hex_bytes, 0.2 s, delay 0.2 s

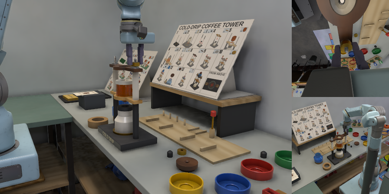R -45 63 815, 0 100 0, 82 0 57, 27. Camera 1146, 0 21 98, 100 0 0

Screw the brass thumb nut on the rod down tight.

8398188018147FDCD5BC5
